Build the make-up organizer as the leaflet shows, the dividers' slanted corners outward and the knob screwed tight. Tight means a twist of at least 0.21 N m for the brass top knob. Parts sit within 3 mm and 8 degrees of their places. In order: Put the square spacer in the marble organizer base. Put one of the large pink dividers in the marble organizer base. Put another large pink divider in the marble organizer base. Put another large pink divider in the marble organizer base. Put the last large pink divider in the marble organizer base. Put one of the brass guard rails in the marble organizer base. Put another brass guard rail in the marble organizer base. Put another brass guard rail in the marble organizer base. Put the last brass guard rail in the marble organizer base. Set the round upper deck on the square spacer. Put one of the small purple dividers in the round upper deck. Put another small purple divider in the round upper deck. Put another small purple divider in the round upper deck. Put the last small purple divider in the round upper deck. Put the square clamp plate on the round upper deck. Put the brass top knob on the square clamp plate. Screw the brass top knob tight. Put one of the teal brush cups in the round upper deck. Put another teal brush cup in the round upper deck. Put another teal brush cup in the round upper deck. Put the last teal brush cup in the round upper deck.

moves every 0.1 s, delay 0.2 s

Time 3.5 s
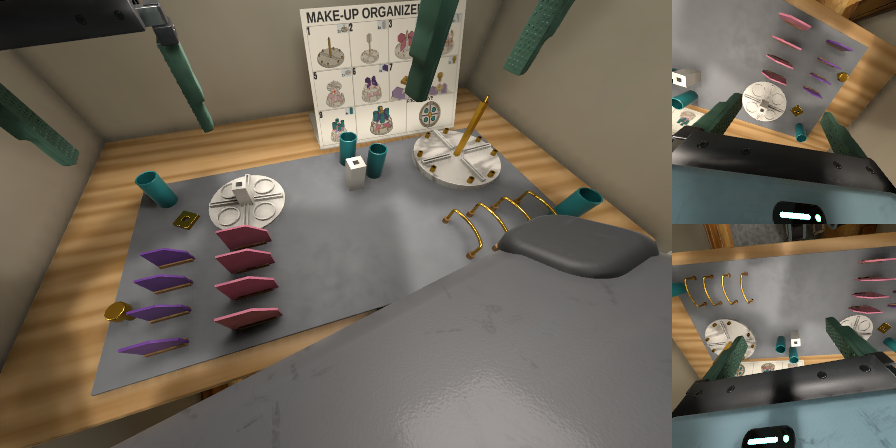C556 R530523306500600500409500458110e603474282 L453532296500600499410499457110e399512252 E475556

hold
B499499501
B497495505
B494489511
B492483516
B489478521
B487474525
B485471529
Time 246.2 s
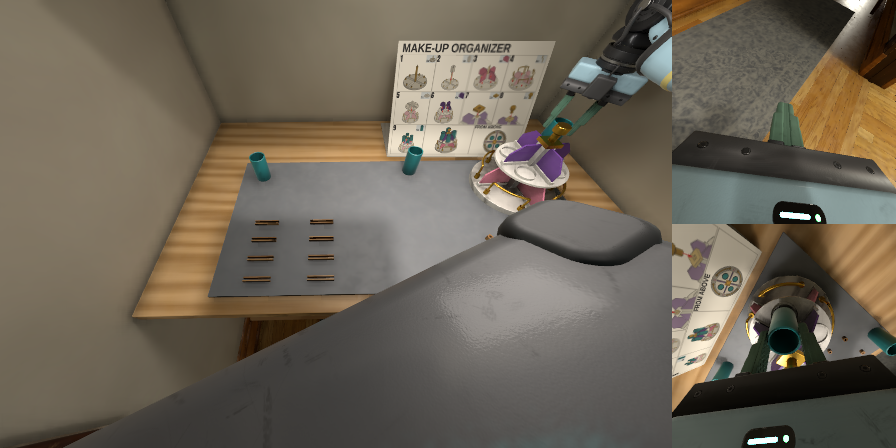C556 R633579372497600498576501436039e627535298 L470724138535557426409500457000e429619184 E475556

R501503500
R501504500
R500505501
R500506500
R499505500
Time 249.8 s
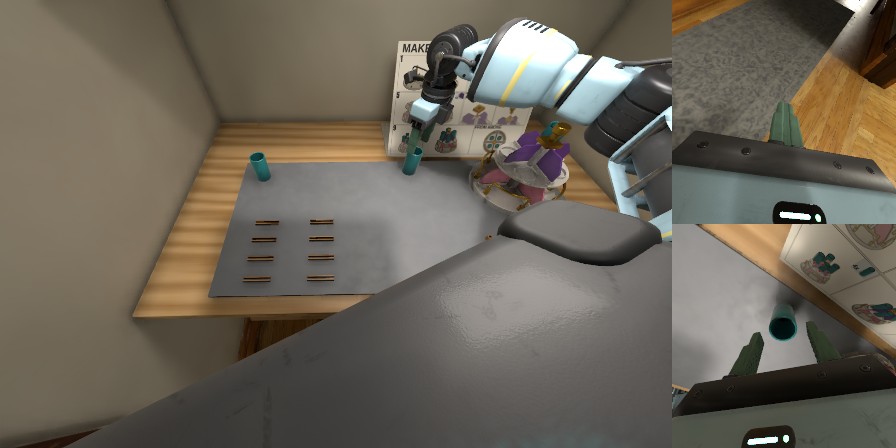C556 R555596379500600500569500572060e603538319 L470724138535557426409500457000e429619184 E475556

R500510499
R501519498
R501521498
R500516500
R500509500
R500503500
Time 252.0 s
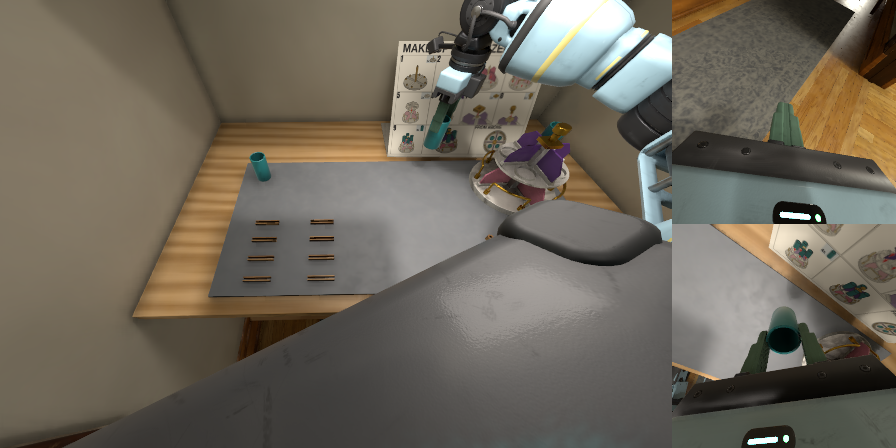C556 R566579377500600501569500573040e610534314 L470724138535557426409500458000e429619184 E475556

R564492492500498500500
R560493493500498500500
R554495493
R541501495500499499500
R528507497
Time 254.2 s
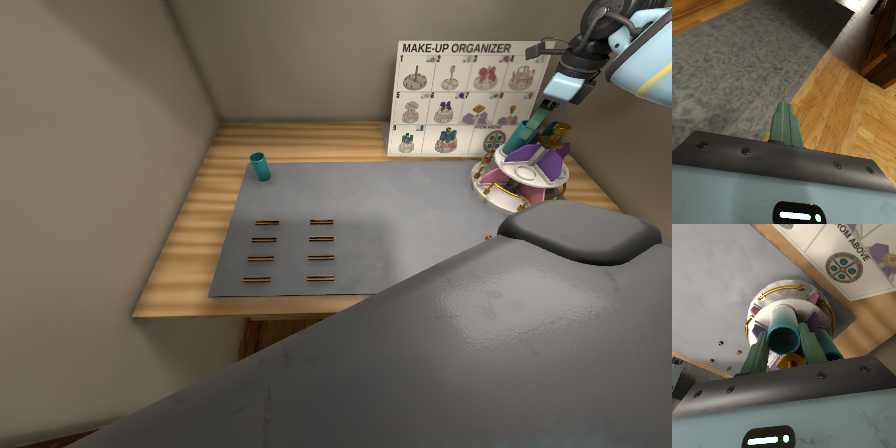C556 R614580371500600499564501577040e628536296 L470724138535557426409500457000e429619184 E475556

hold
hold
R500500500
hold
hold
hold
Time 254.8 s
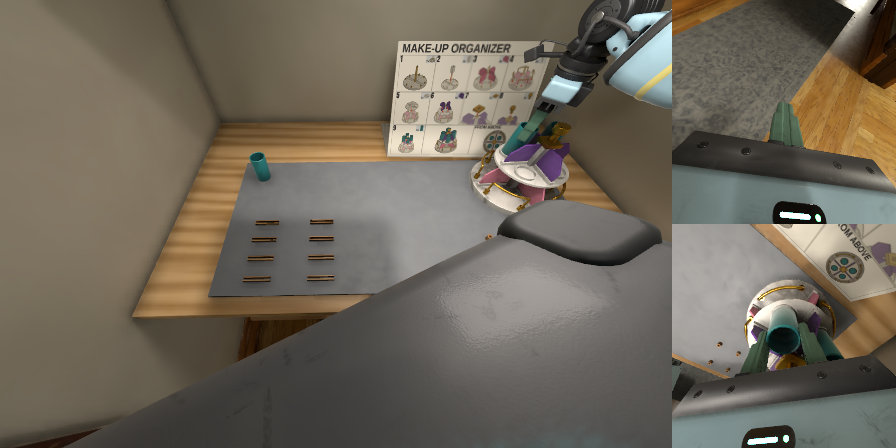C556 R614581371500600499564501577040e629536296 L470724138535557426409500457000e429619184 E475556

R500500500500500500512
hold
hold
hold
R500495500
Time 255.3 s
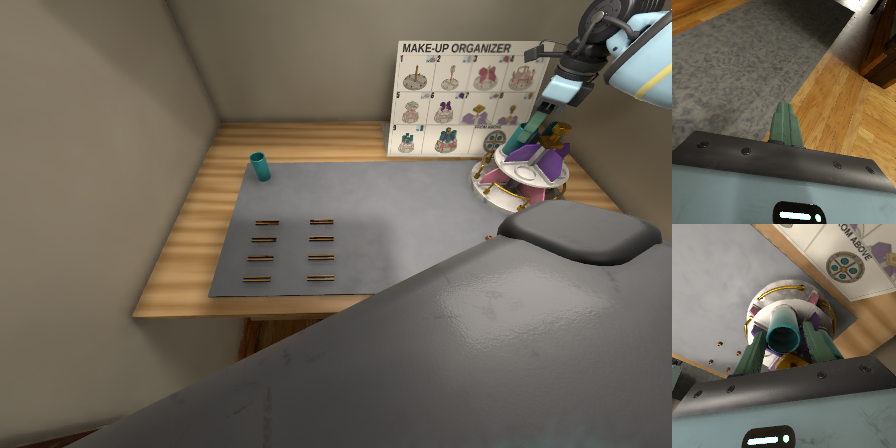C556 R614581371500600499564501577052e629536296 L470724138535557426409500458000e429619184 E475556

R500483500
R497469500
R490454500500499500500
R478456500500496500508
R458480501500492500500
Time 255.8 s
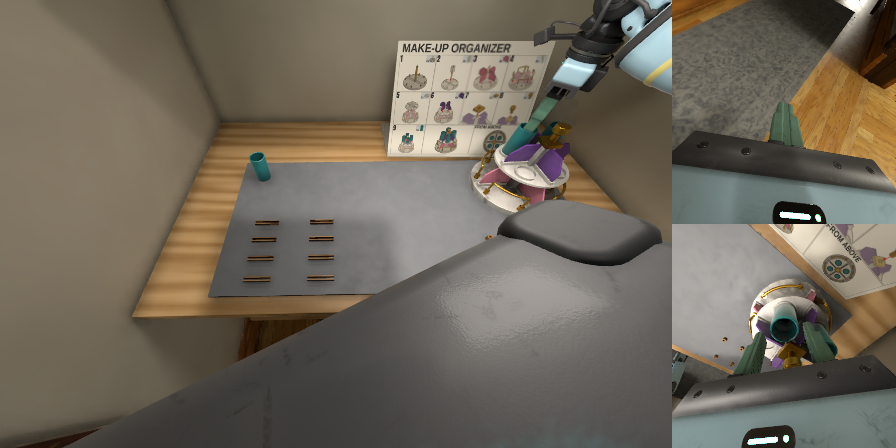C556 R613572371499600499564501577052e628535297 L470724138535557426409500457000e429619184 E475556

R443506503500490500500
R438519503500489500500
R437521502500489500500e484501517
R438522502500489500500
R438521502500489500500
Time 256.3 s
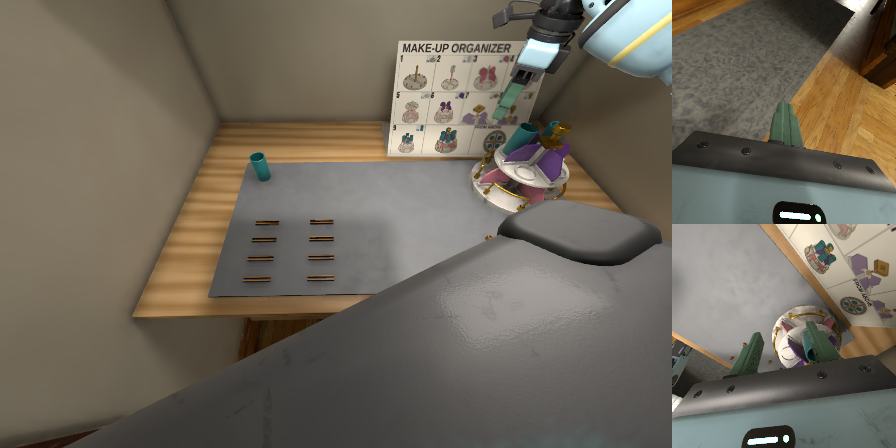C556 R587568372500600500551501586060e621534304 L470724138535557426409500457000e429619184 E475556

R438522502500489500500
R438522503500489500500
R439522503500489501500
R439521502500490501500
R440521502501490500500e460504520
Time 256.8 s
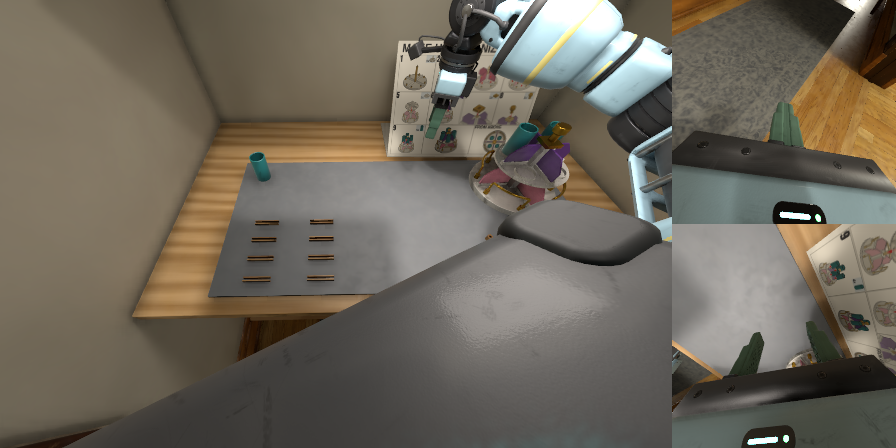C556 R553580373500600499532501595060e607536316 L470724138535557426409500457000e429619184 E475556

R443520502501490500500
R453516502501491500500
R464513501500494500500
R475509501500496501500
R486505501500497501500
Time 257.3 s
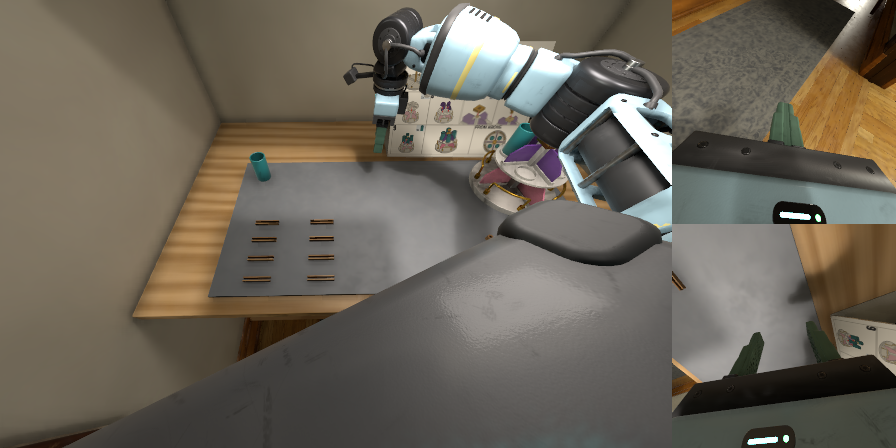C556 R524590374501600500515500599060e586539326 L470724138535557426409500458000e429619184 E475556

R494501500
R499500500
R500500500
hold
B501500503
B505502515
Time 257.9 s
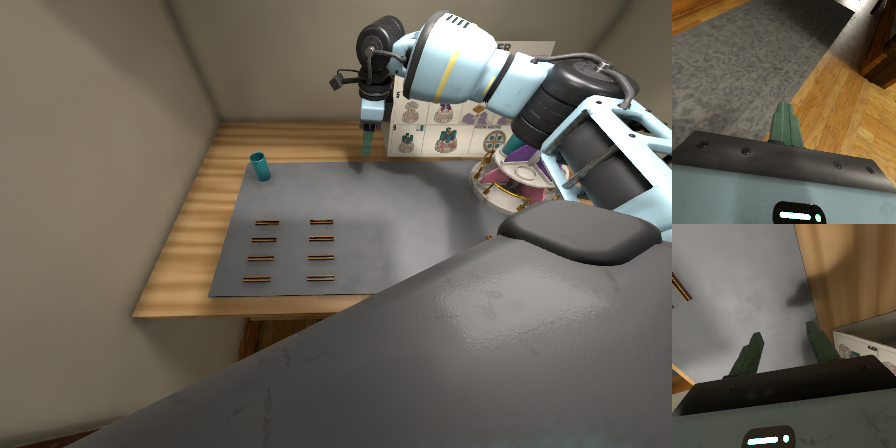C556 R519592374500600500512500599060e580540327 L470724138535557426409500457000e429619184 E475556

B511505534
B516507549
B518508556
B517507552
B512505539
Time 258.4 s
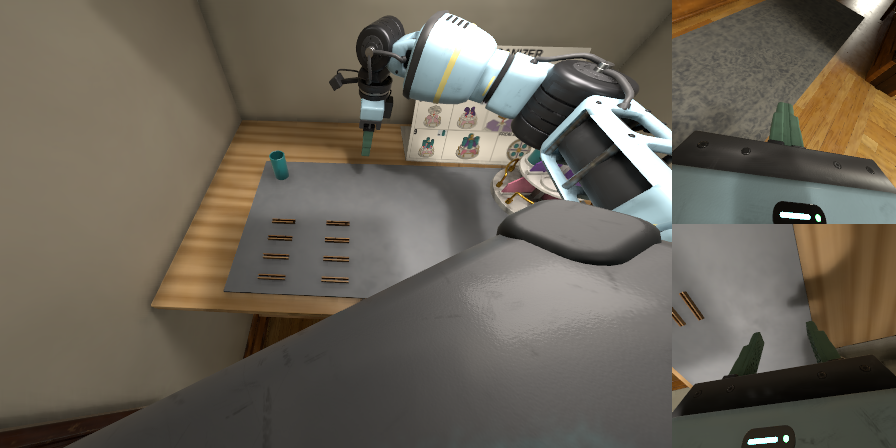C556 R518592374500600500512500599060e580540328 L470724138535557426410500457000e429619184 E475556

B506503520
hold
hold
hold
hold
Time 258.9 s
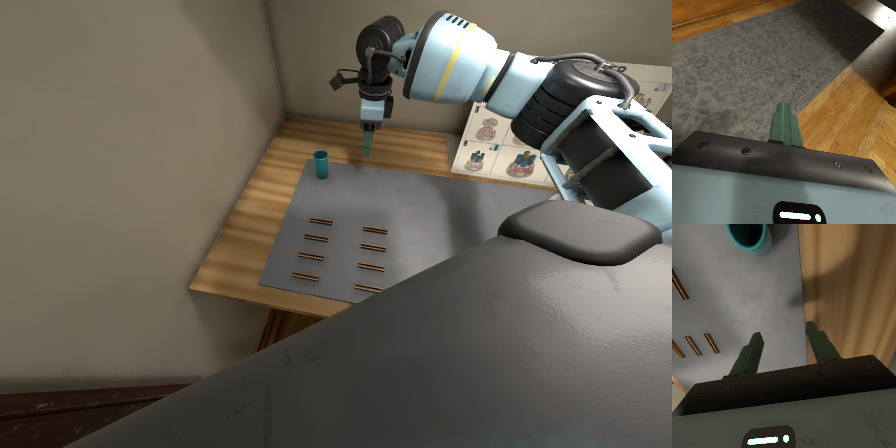C556 R519592374500600500512500599060e580540327 L470724138535557426409500458000e429619184 E475556

hold
E496498
E478488
E454475
E438466
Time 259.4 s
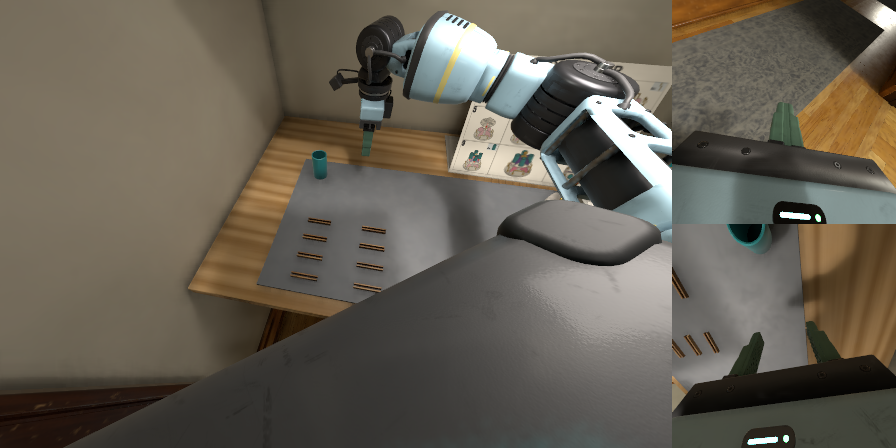C556 R518592374500600500511500599060e580540328 L470724138535557426410500457000e429619184 E475556

E442469
hold
hold
hold
hold
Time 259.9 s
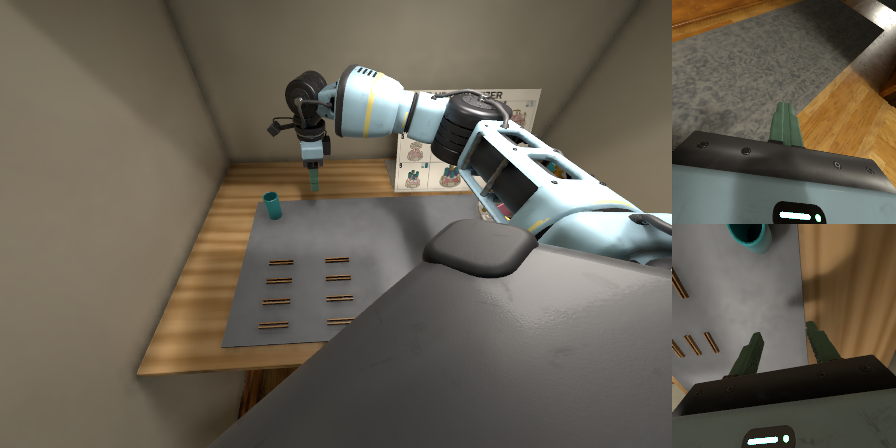C548 R482595372500600500486500599060e553543343 L495727131553557437423500436000e443621165 E460548

hold
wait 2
R492492498500499500500
R481486495500497500500
R463489490500493500500
R449499487500490500500
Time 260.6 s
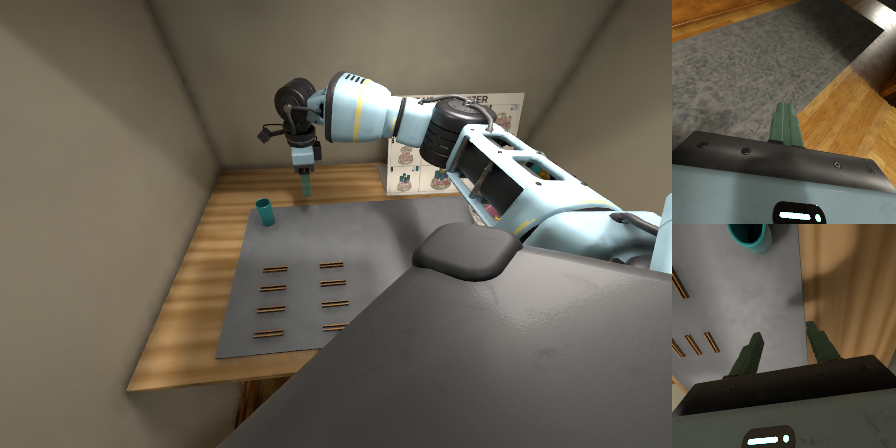C548 R477594371500600500483500599060e549543343 L497727131554557438425500434000e445622164 E459547

R445505486501490500500
R451509488501491500500
R466513492500494500500
R480516495500496500500
R491514498
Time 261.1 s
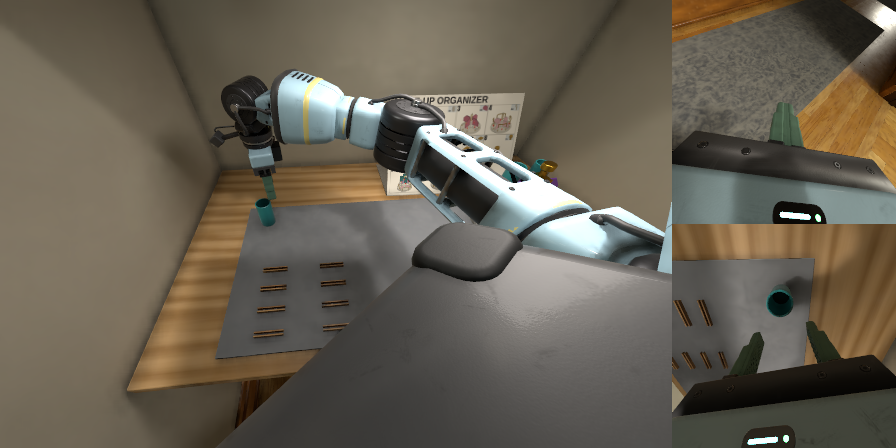C548 R453593365500600500468500595060e526542338 L497727131554557438425500434000e445622164 E459547

R497509500
R500504500
hold
hold
hold
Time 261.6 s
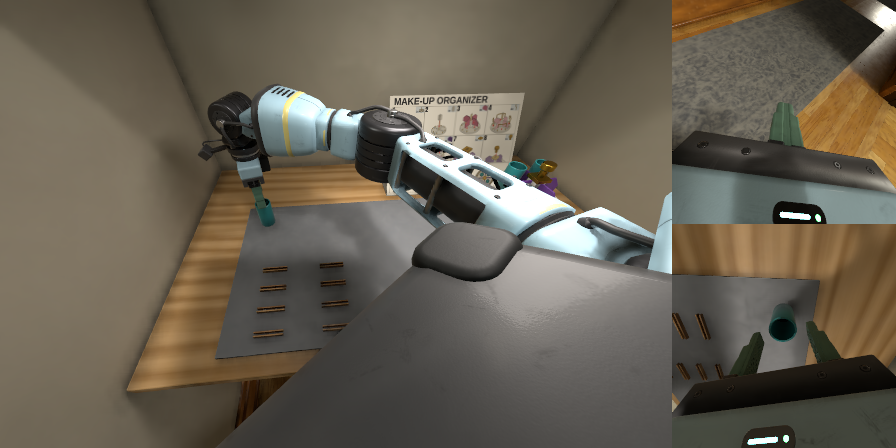C548 R448599363500600500465500594060e520545336 L497727131554557438425500434000e445622164 E459547

hold
R501510500
R502519499
R502521499
R501515500
R500509500
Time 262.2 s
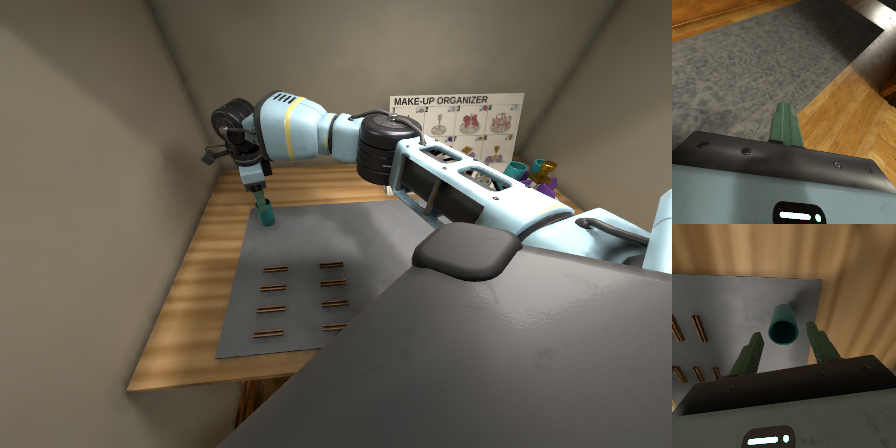C548 R448603363500600500465500594060e520547336 L497727131554557438425500434000e445622164 E459547

hold
R500500500
R500499500500500500460
R500499500500500500460
R500500500500500500460
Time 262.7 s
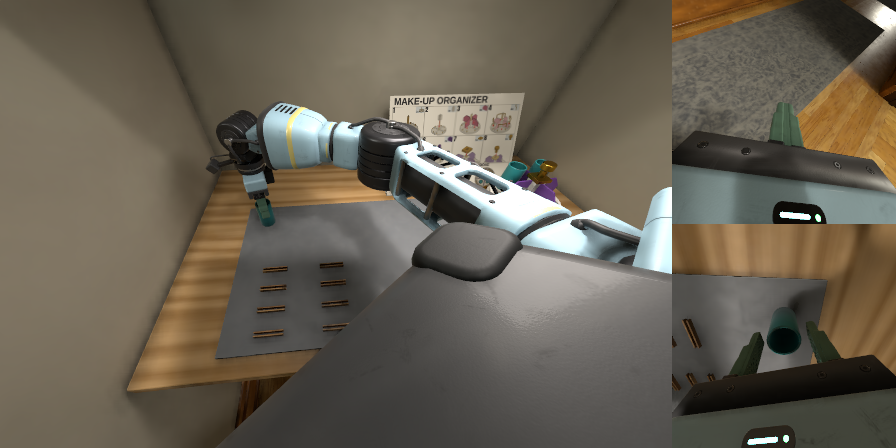C548 R448608363500600500465500594060e521549336 L497727131554557438425500434000e445622164 E459547

R500500500500500500460
R500500500500500500490
R500500500500500500490
R500500500500500500490
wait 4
R500484500
R501467500
R505450502500498500500
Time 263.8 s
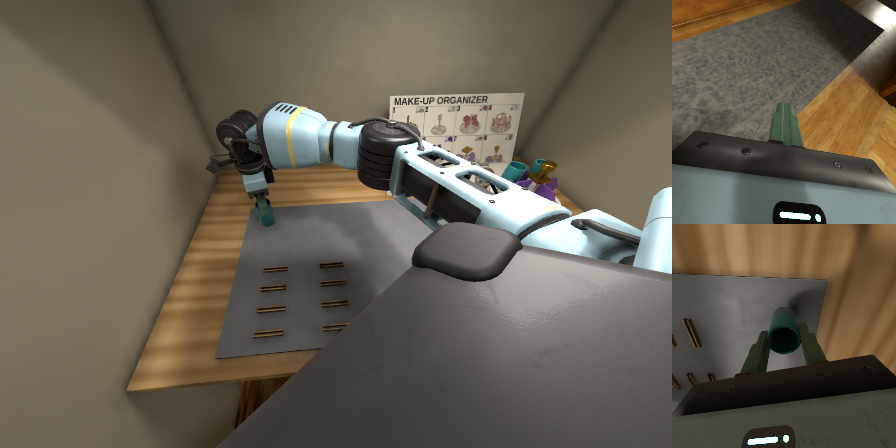C548 R448607363500600500465500594040e520549336 L497727131554557438425500434000e445622164 E459547

R514443505500495500500
R534456513500488500500
R553477520500481500500
R561492525500478500500
R559497524500478500500
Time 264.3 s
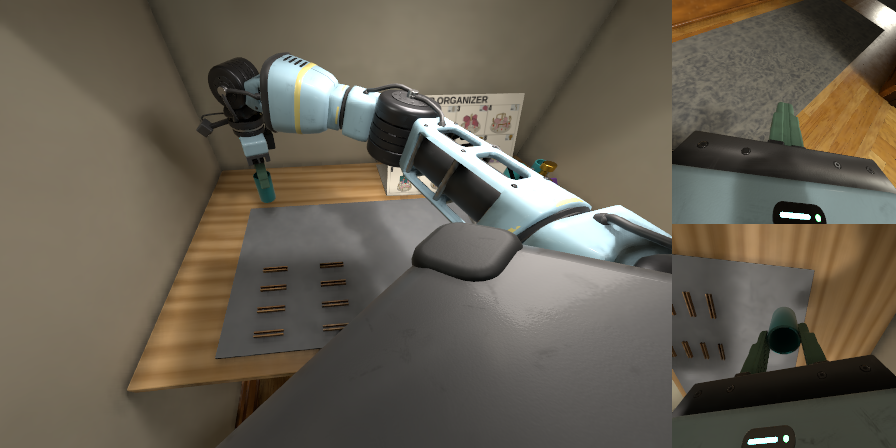C548 R456584366500600500456500590040e528538339 L497727131554557438425500434000e445622164 E459547

R547499518500482499500
R535499513500486499500
R522500508500491500500
R513501505500495500500
R505500503
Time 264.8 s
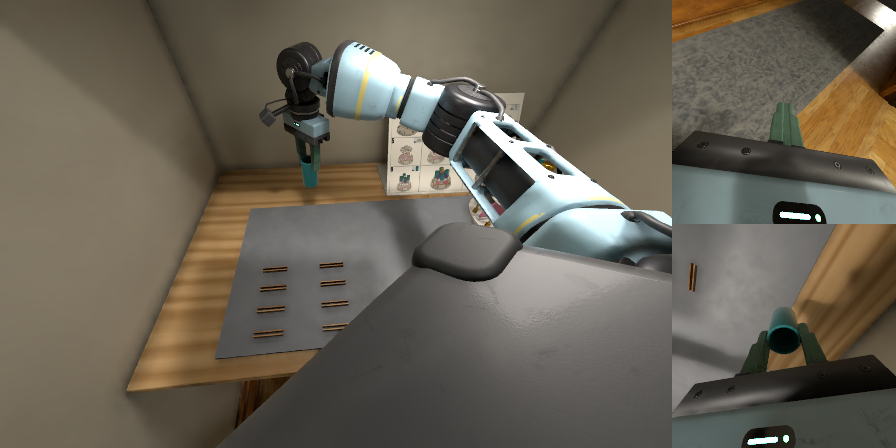C548 R483582377500600501428499569040e552538344 L497727131554557438425500434000e445622164 E459547

R501500501
hold
hold
B499500499
B496499491
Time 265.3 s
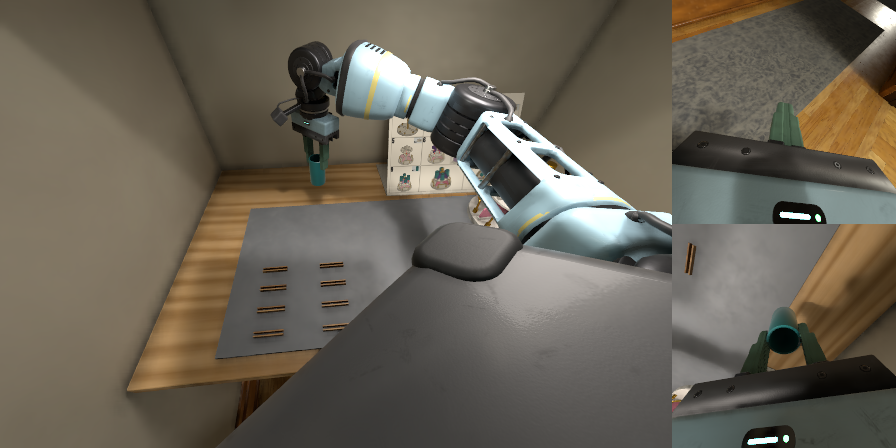C548 R486582378500600500424499566040e555538344 L497727131554557438425500434000e445622164 E459547

B489497477
B482496461
B475495447
R502498499 B471494438
B468493432
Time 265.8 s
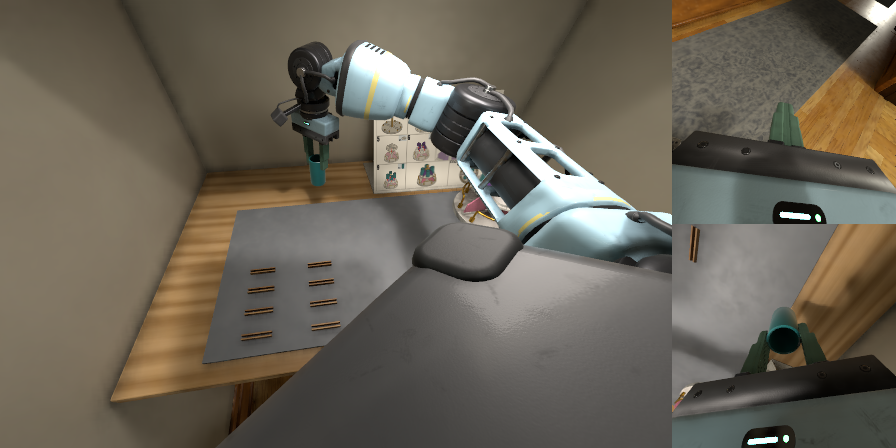C548 R486582378500600500425500566040e555538343 L497727131554557438425500434000e445622164 E459547

B468493431
B469494434
B473494442
B478495453
B485497468
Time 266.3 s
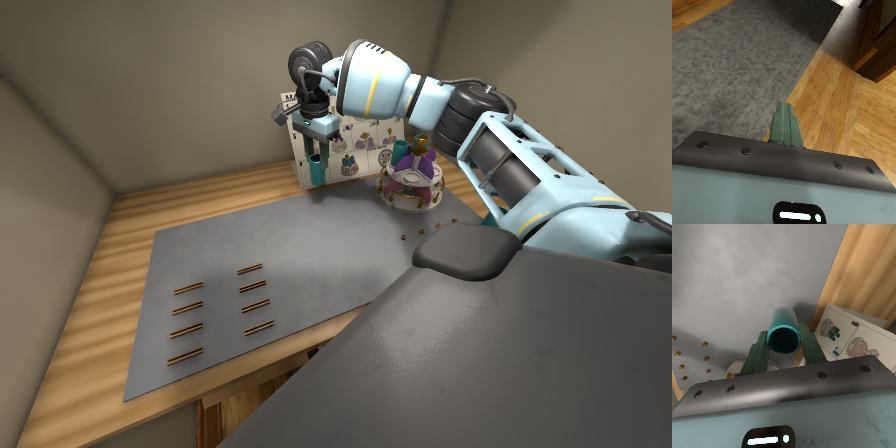C548 R486582378499600500425499566040e554538344 L496727131554557438425500434000e444622164 E459547

B493499485
hold
hold
hold
hold
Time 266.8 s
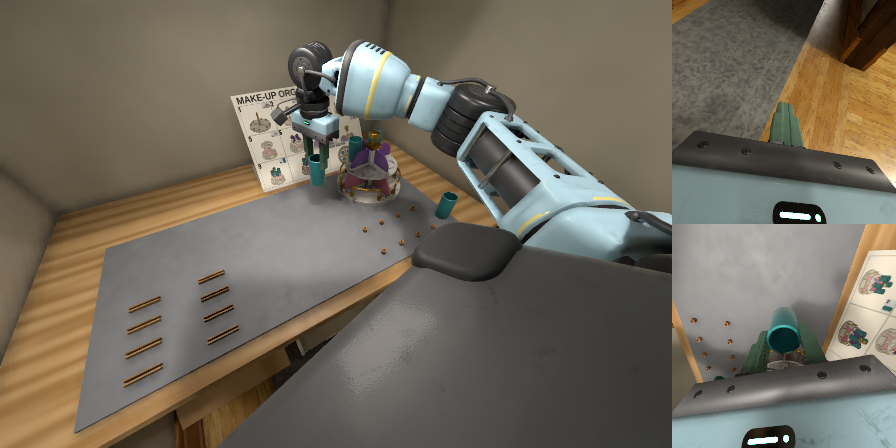C548 R486582378499600501424499566040e555538344 L497727131554557438425500434000e445622164 E459547

hold
hold
hold
R506491502500498500500
R515482506500494500500
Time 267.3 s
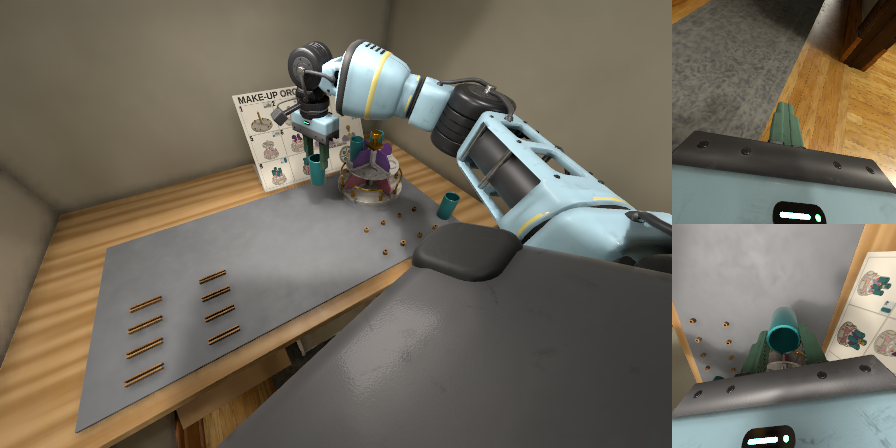C548 R486582378500600501425499566040e555538344 L497727131554557438425500434000e445622164 E459547

R531480512500489500500
R546484517500483500500
R554489520500480500500
R556492521500480500500
R551497520500482499500
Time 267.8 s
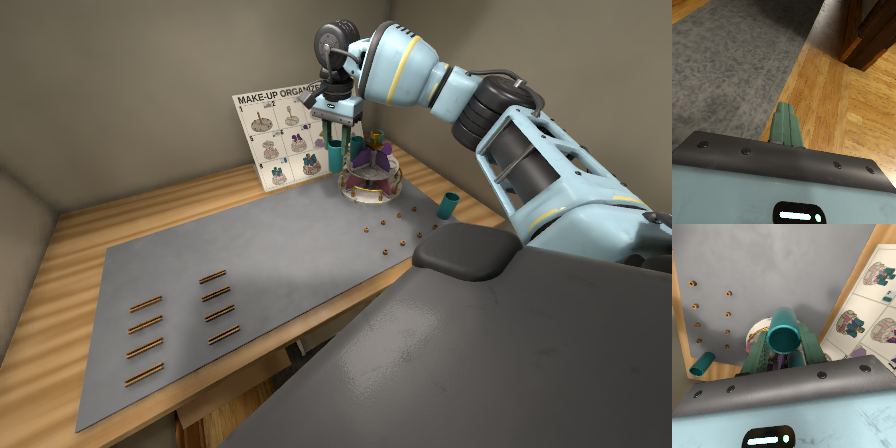C548 R502574384499600500413499549040e563536343 L497727131554557438425500434000e445622164 E459547

R542504516500484499500
R528511511500489499500
R516516506500494500500
R507514503
R502509501
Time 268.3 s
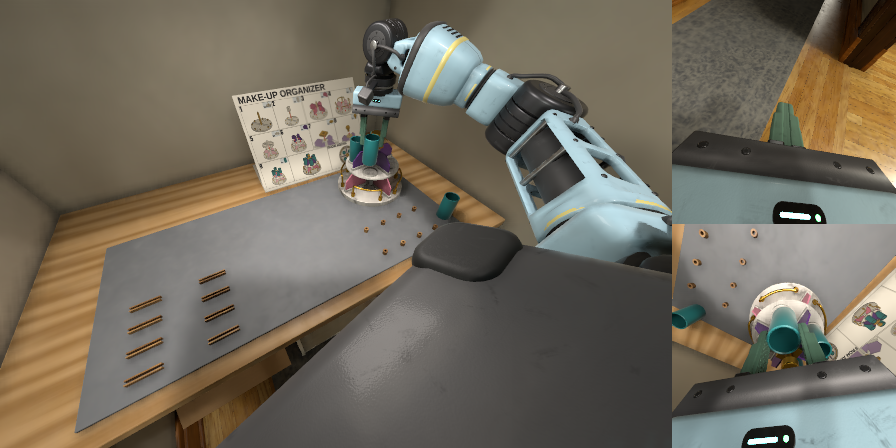C548 R524575393500600500403500523040e578537340 L497727131554557438425500434000e445622164 E459547

hold
hold
R500500500
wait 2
R500501501
R500503502500500499500
R501504503
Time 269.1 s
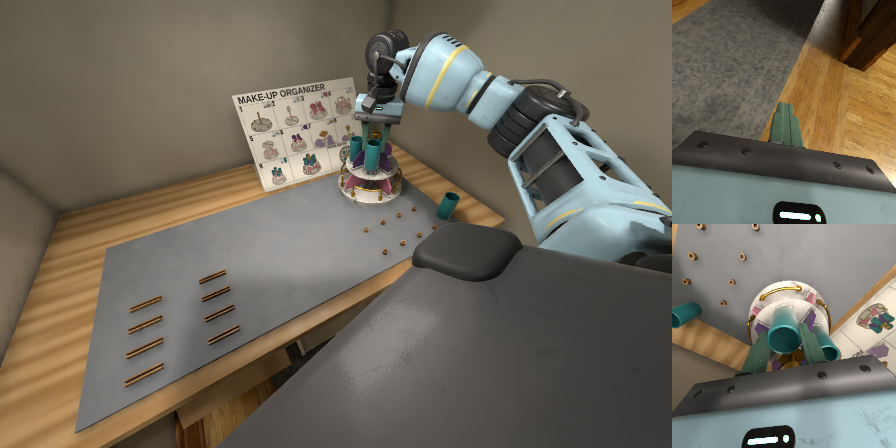C548 R525579393500600500402500522040e579538340 L497727131554557438425500434000e445622164 E459547

R501504503
R501505502
R500505500
R500505500
R500505500
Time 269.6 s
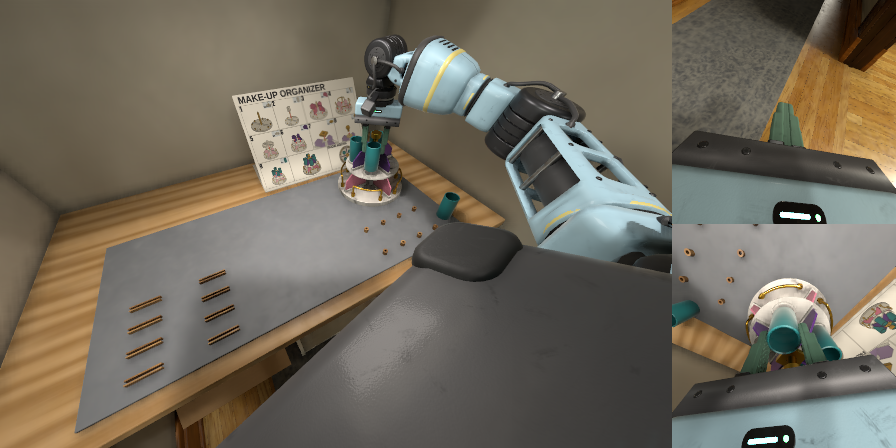C548 R525581394501600500402501522040e578539340 L497727131554557438425500434000e445622164 E459547

R500505500
R500505500
R500505500
R500505500
R500503500
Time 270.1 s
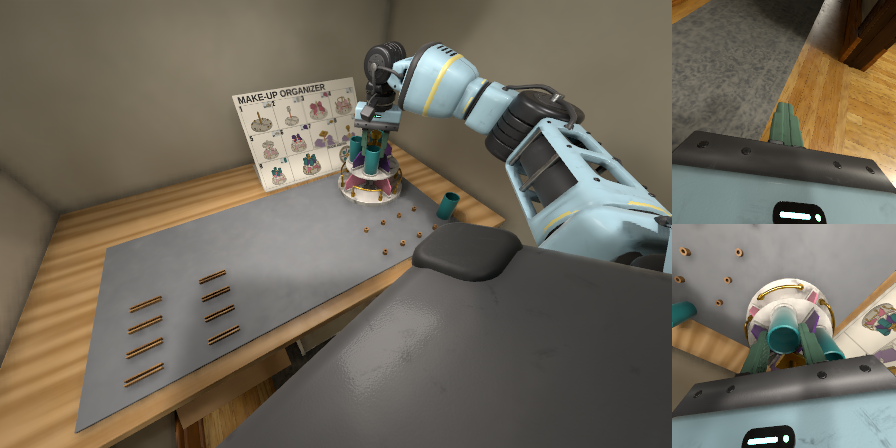C548 R525584394501600500402501522040e579540340 L497727131554557438425500434000e445622164 E459547

hold
hold
R500500500
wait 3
R500500500500500500512
hold
hold
